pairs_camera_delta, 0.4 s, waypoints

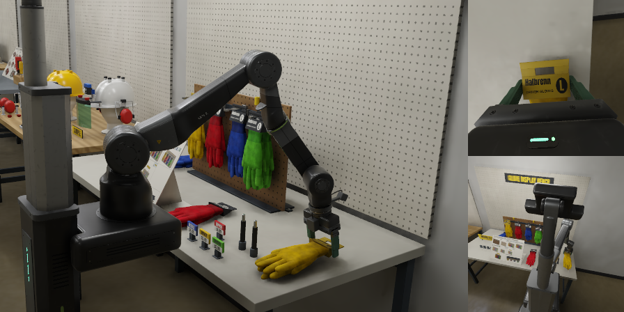R 276 281 1661, 13 92 36, 58 23 -78, 89. Base. Camera 718, 4 -97 -25

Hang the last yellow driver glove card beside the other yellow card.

position x=+1 y=-71 z=-19 rotation rx=+0.7 ry=-0.7 rz=+1.8 grip=-4 | base forward=+0 left=+0 turn_left=+0.0
